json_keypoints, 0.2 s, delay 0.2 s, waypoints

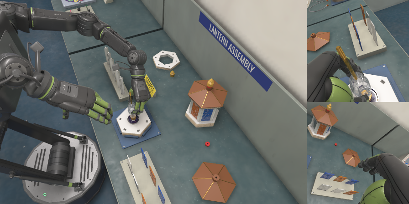R 400 -285 1201, 0 0 -100, 100 0 0, 96, tips 15 -12 123, 21 106 124, 4 106 125, -13 107 122, -28 104 102. L 513 -54 894, -34 -14 -93, -39 92 1, 30, tips 15 -24 124, 24 -69 125, 7 -69 125, -10 -43 56, -22 -42 51. Base. Camera 547 -664 1731, 6 60 -80, 100 -10 0
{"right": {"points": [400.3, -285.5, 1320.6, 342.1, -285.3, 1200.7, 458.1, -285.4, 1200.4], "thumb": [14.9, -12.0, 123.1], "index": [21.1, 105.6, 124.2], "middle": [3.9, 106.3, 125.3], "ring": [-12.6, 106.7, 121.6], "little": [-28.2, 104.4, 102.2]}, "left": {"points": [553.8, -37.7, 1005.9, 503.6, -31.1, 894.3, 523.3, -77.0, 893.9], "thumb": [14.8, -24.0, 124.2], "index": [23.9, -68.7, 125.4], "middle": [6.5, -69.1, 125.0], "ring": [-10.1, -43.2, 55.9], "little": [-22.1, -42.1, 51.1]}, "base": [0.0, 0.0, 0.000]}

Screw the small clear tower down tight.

{"right": {"points": [399.6, -285.6, 1320.9, 341.5, -285.4, 1201.0, 457.5, -285.5, 1200.9]}, "left": {"points": [555.1, -43.8, 1005.0, 508.2, -37.7, 893.4, 516.4, -70.7, 893.4], "thumb": [15.2, -34.6, 122.1], "index": [23.4, -61.8, 123.6], "middle": [6.1, -63.3, 123.0], "ring": [-10.0, -42.8, 55.8], "little": [-21.5, -41.7, 51.1]}, "base": [0.4, -0.5, 0.000]}
